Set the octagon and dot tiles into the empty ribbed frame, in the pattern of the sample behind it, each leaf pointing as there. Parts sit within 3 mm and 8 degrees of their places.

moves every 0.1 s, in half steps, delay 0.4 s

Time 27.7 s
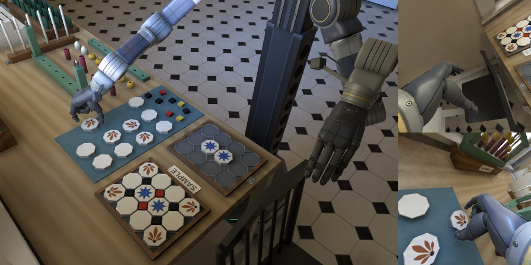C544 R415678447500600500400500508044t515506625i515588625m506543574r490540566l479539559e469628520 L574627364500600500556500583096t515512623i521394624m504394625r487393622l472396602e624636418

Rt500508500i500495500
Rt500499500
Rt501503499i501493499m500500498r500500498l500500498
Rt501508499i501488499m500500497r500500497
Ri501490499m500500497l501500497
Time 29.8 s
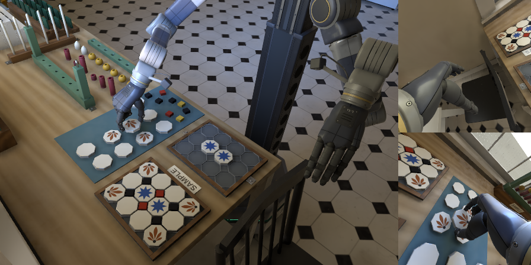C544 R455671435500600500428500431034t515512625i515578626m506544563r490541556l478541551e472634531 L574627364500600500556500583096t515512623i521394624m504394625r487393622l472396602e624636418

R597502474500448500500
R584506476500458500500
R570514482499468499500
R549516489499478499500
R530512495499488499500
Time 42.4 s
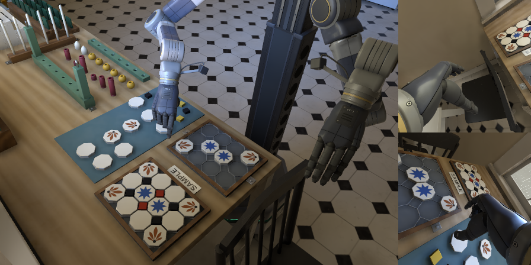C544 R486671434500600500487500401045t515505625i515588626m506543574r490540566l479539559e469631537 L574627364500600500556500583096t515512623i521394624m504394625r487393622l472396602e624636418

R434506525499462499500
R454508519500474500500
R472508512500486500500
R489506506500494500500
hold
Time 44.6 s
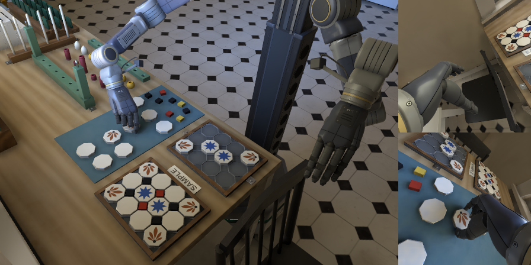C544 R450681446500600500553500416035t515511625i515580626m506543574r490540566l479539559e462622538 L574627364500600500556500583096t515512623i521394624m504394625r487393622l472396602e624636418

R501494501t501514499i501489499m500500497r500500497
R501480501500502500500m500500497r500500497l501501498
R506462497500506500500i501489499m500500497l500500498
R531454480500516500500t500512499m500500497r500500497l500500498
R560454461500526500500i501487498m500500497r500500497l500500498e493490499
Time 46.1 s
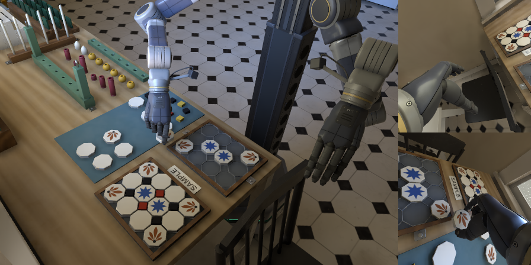C544 R484671422500600501498501400034t515512624i515578625m506544563r490541557l478541552e463623526 L574627364500600500556500583096t515512623i521394624m504394625r487393622l472396602e624636418

R588500437500546500500e580486388
R589500439499542501500e588476396
R582506446499536501500e590474412
R571512455499528499500
R550514471499518499500
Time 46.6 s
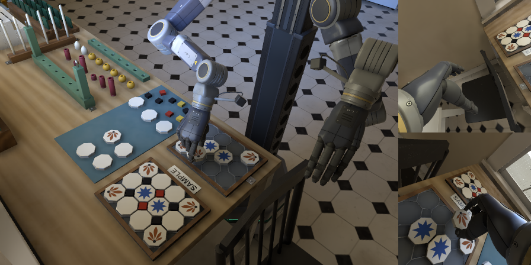C544 R508671404500600501451501413035t515512624i516578626m506545563r490543556l478542551e478626498 L574627364500600500556500583096t515512623i521394624m504394625r487393622l472396602e624636418

R529512484499510501500
R511508494
R503502500499500499500
R500498503499500499500
hold
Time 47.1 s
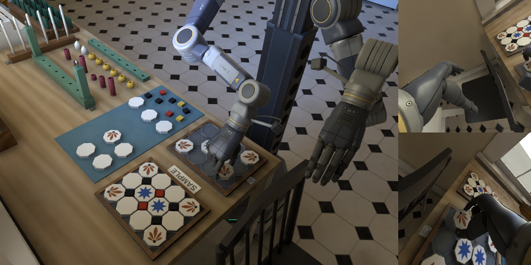C544 R526674391500600501430500429035t515512624i516578626m506545563r490543556l478542551e500620477 L574627364500600500556500583096t515512623i521394624m504394625r487393622l472396602e624636418

hold
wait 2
R500504500500502500500
R500512500500504500500
R500514500
R501516501
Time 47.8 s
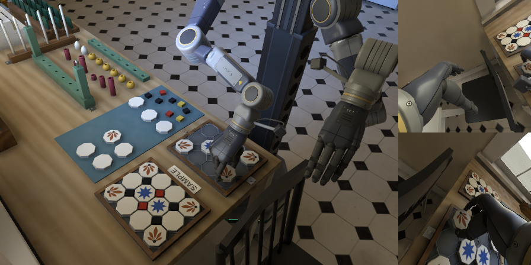C544 R527675391500600500429500430035t515512624i516578626m506545563r490543556l478542551e502620476 L574627364500600500556500583096t515512623i521394624m504394625r487393622l472396602e624636418

R500512503
R499508504t501509500i500491499
Rt500503500i500497500
R500500503t500499500i500501500
Rt500498500i500502500
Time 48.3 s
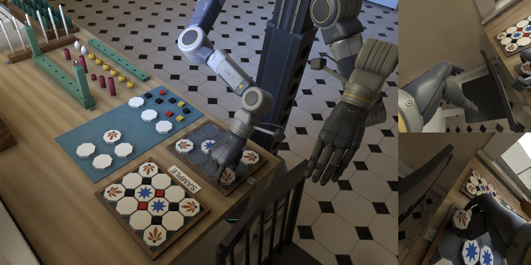C544 R527678390500600500428500431035t515512624i516578626m506545563r490543556l478542551e504620476 L574627364500600500556500583096t515512623i521394624m504394625r487393622l472396602e624636418

Rt500497500i500504500
Rt500497500i500505500
Rt500495500i500511500m500499505r500498504l501498502
Rt500498500i500511500m500499506r500499504l501497503
Ri500509499m500500506r500498507l500498505
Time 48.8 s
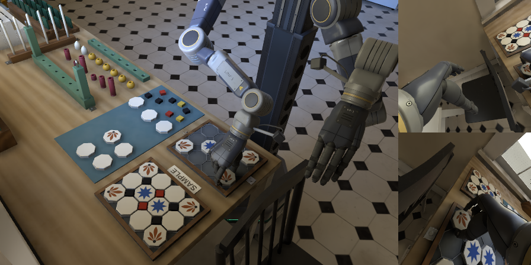C544 R527679390500600500428500431038t515509625i515579626m506545563r490543556l478542551e505621476 L574627364500600500556500583096t515512623i521394624m504394625r487393622l472396602e624636418

Ri500501500m500500506
Ri500498500m500499505r500500504l500500503
Ri500497500r500500502
Rm500500502r500500502l501500502
hold
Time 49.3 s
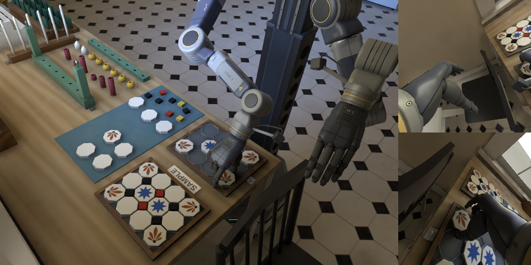C544 R527679390500600500428500431047t515506625i515591625m506544569r490541562l478539555e505621476 L574627364500600500556500583096t515512623i521394624m504394625r487393622l472396602e624636418

R500496503l500500502
R500482503r500500501
R493466504500498500500l500500501
R466460518500492500500
R437464531499488499500e427506535
R416478541500484500500e416512553
R409490546500480500500e421516565
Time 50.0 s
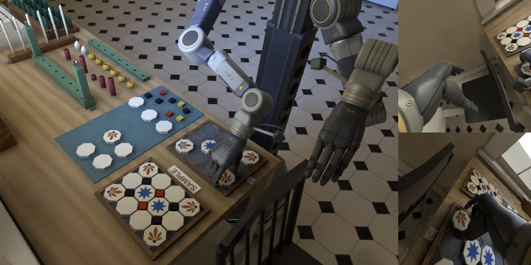C544 R527679390500600500428500431045t515506625i515588625m506544574r490541565l479539559e504621476 L574627364500600500556500583096t515512623i521394624m504394625r487393622l472396602e624636418

R408496547500478500500e428518575
R409498546500478500500e437514578
R409500546500476500500e442512578
R406498546500474500500e448506577
R406498546500474500500e455502576
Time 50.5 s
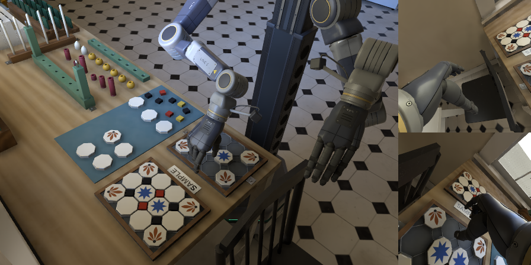C544 R510671398500600500437500422045t515506625i515588625m506544574r490541566l479539560e486623487 L574627364500600500556500583096t515512623i521394624m504394625r487393622l472396602e624636418

R405498544500476500500e462496572
R406500546500476500500e467492569
R408498544500474500500e470488563
R406498546500474500500e474484556
R406498546500476500500e478482549
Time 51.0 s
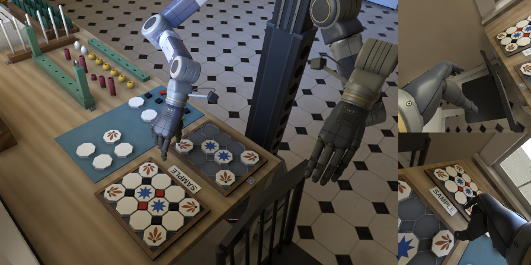C544 R487670409500600500455500411045t515506625i515588625m506544574r490541566l479539560e470626509 L574627364500600500556500583096t515512623i521394624m504394625r487393622l472396602e624636418

R406500546500478500500e481482540
R408502544500480500500
R419504538500484500500
R433506533500486500500
R454508525499490501500
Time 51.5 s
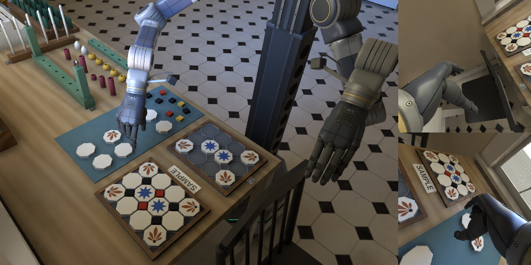C544 R458671422500600500479500402045t515506625i515588625m506544574r490541566l479539560e463622526 L574627364500600500556500583096t515512623i521394624m504394625r487393622l472396602e624636418

R472508515
R489506509501498501500
hold
hold
hold
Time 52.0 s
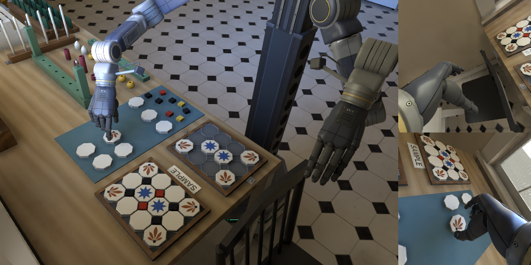C544 R439672431501600500492500400045t515506625i515588625m506544574r490541566l479539560e461620532 L574627364500600500556500583096t515512623i521394624m504394625r487393622l472396602e624636418

hold
hold
R500512500
R501524499500502500500
R503530500
R501528501e504506496
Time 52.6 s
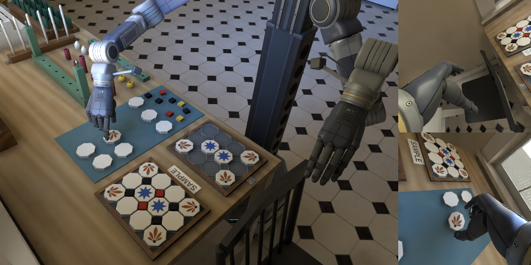C544 R436673433500600500494500400045t515506625i515588625m506544574r490541566l479539560e461620532 L574627364500600500556500583096t515512623i521394624m504394625r487393622l472396602e624636418

R500522503e503502497
R500512503
R503506503
hold
hold
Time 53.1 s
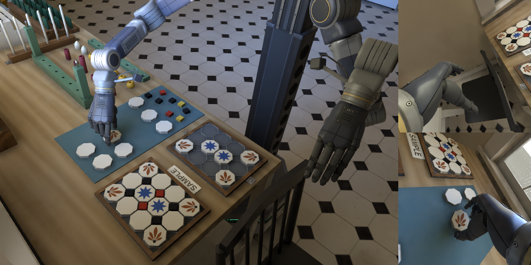C544 R436680432500600500493500400045t515506625i515588625m506544574r490541566l479539560e462622531 L574627364500600500556500583096t515512623i521394624m504394625r487393622l472396602e624636418

Rt500503500i499495500
Rt500510500i499488500
Rt500510500i500489500
Rt500508500i500495500
Rt501500500i501498500
Rt501504499i501493499m500500498r500500498l500500498
